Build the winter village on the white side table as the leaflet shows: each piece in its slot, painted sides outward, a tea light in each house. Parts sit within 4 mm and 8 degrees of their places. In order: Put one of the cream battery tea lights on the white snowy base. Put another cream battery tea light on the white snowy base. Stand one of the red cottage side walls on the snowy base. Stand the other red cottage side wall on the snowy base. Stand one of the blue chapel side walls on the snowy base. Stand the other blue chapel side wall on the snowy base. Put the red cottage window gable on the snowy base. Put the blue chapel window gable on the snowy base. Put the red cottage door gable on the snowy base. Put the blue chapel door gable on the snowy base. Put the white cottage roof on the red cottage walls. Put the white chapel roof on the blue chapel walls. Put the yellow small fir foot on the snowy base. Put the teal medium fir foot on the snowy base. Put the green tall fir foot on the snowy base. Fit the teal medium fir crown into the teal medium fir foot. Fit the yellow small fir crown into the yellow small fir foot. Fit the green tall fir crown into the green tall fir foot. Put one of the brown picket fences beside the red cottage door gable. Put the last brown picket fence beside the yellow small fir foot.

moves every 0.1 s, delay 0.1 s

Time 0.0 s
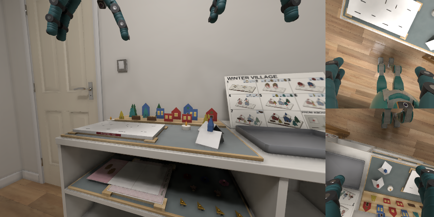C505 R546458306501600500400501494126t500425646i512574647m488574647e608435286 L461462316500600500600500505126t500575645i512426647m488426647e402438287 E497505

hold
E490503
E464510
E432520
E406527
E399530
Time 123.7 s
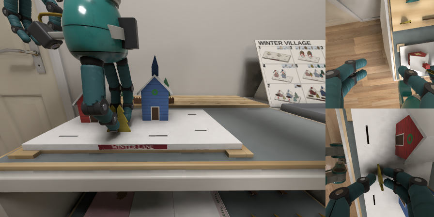C517 R483516294501599514499486599012t500485645i512514647m488514647e555444295 L428477326500600500598500480055t500542646i512470647m488470647e377441277 E511517

Lt500488500i500513500m500513500
Lt500488500i500506500m500506500
Lt500487499i500506499m500506499
Lt500486499
Lt500496499i500504499m500504499
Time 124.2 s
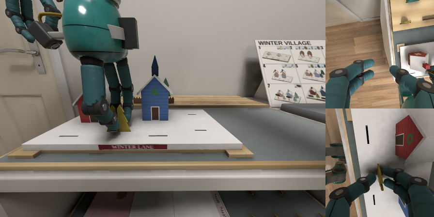C517 R483516294501599514499486599012t500485645i512514647m488514647e555444295 L428477326500600500598500480025t500525646i512483647m488483647e377441277 E511517

Lt500489496i500511497m500511497
Lt500497500i500501500m500501500
Lt500489497i500506498m500506498
Lt500502502i500496502m500496502
R500498500 L501501501500501500500t500498500i500501500m500501500
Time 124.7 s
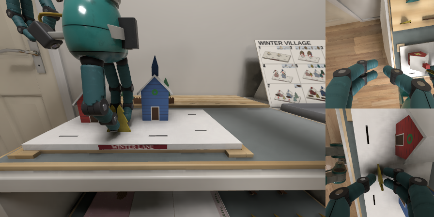C517 R483516294501599514499486599012t500485645i512514647m488514647e555444295 L428477326500600500598500480006t500513643i512490645m488490645e377441277 E511517

R500489500 L506503507500506500500t500503502i500496501m500496501
R501478500 L513507514500513501500i500497501m500497501
R504469500e506482495 L522511523501523501500
R510465500e514477493 L528515531501530501500
R532471500499500500500 L531517535501533502500
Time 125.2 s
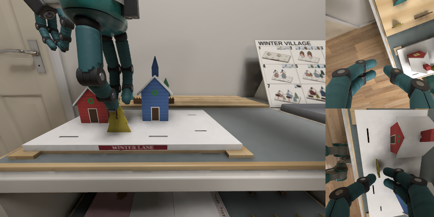C517 R484506294500599514499486599012t500485645i512514647m488514647e556440294 L435480334499600501589501455013t500515645i512486647m488486647e381442284 E511517

R554479500498500500500 L532518536501534502500e529504533
R565483501497500500500 L533517535502535501500
R567484500497500500500 L533517535502535500500
R567484500497500500500 L532517535502535500500
R568484500497500499500 L531517535503534501500
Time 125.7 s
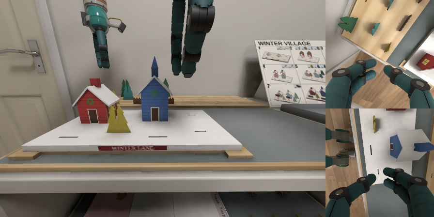C517 R514495294500599511499489599012t500485645i512514647m488514647e585435287 L453490354498600503544504410013t500516645i512486647m488486647e397445302 E511517

R568484500497500499500e560500460 L528520531503531500500
R568484500497500499500e555501455 L524523525502526500500
R567484500497500499500e549504452 L513522515501515500500
R567484500497500499500e542506451 L504520505501505500500
R567484501497500499500e535507452 L500512500
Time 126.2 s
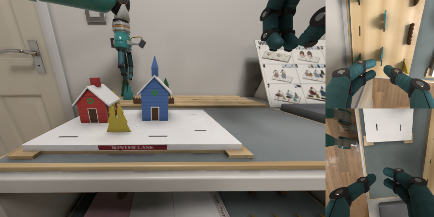C517 R552486293500600506499494600012t500485645i512514647m488514647e617436264 L464502367500600507501507400013t500516645i512486647m488486647e411451312 E511517

R567484501497500499500e528505453
R565485500497500500500e521503456
R560486500
R546489500498500499500
R530493500
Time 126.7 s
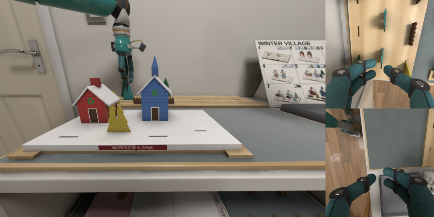C517 R586478293499600501499499600012t500485645i512514647m488514647e632439239 L465503367500600508501508400013t500516645i512486647m488486647e410452312 E511517

R514497501
R504499501
hold
R500500500
L500501500
L500506499
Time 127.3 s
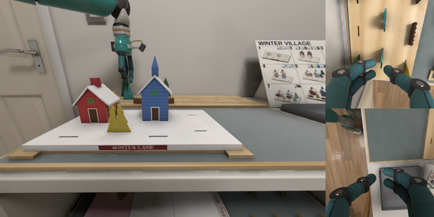C517 R591477293500600500499500600012t500485645i512514647m488514647e633440236 L464503367500600507501507400013t500516645i512486647m488486647e410452312 E511517

L501512499
L501517499
L501520499
L500519500e500504501
L500515500
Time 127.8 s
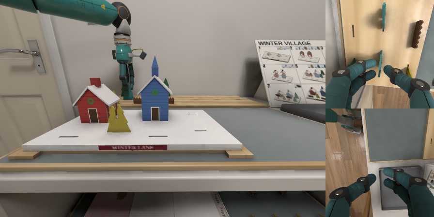C517 R591477293500600500499500600012t500485645i512514647m488514647e633440236 L465511366500600507501507400013t500516645i512486647m488486647e410455312 E511517

L500508500
hold
hold
Lt500496500i500505500m500505500
Lt500495500m500506500
Li500506500
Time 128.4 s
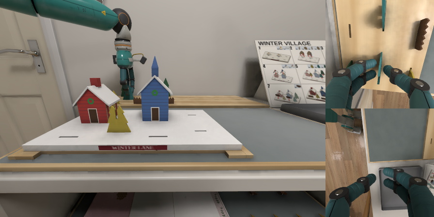C517 R591477293500600500499500600012t500485645i512514647m488514647e633440236 L465514366500600507501507400010t500514645i512487647m488487647e410456312 E511517

Lt500495500i500506500m500506500
Lt500495500i500506500m500506500
Lt500495500
Lt500490495i500508496m500508496
Lt500480488i500516491m500516491
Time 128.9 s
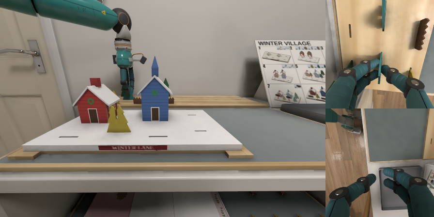C517 R591477293500600500499500600012t500485645i512514647m488514647e633440236 L465514366500600508501508400000t500509646i512493648m488493648e410456312 E511517

L500499500t500472481i500523486m500523486
L500491500m500522487
L500480499t500473483i500523487m500523487
L504471495
L510466488
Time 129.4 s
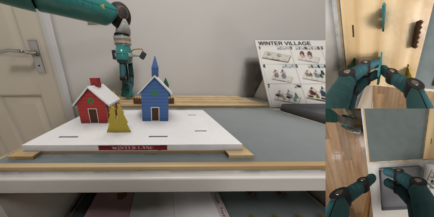C517 R591477293500600500499500600012t500485645i512514647m488514647e633440236 L465509366500600507502507400000t500507644i512494646m488494647e410455312 E511517

L521469473
L531474460
L536476453
L537476452e512484501
L536477452e517482502
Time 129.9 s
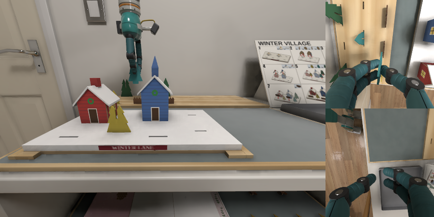C517 R591477293500600500499500600012t500485645i512514647m488514647e633440236 L479493347500600508501508400000t500507644i512494646m488494647e412447311 E511517

L537477452
L537476452
L537477452
L536477452
L536477452e535477498
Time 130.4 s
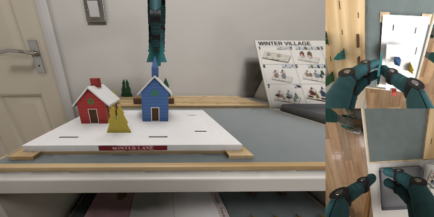C517 R591477293500600500499500600012t500485645i512514647m488514647e633440236 L499481321499600508501508400000t500507644i512494646m488494647e425438313 E511517

L536481453499500499500
L534489455
L527506464
L519522475
L510530487
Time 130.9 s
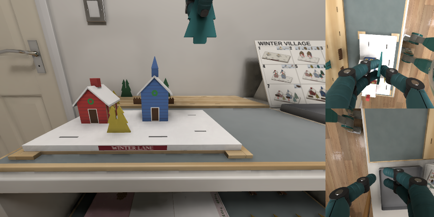C517 R591477293500600500499500600012t500485645i512514647m488514647e633440236 L516477298500600508501508400000t500507644i512494646m488494647e444429312 E511517

L504531494
L501529499e501512505
L500528500e500511504
L499528500500501500500e499513505
L500528500e501514505
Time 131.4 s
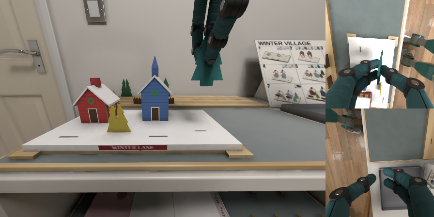C517 R591477293500600500499500600012t500485645i512514647m488514647e633440236 L518493296500600507501507400000t500507644i512494646m488494647e448436315 E511517

L500528500
L500528500
L500524500
L500520500
L500512500
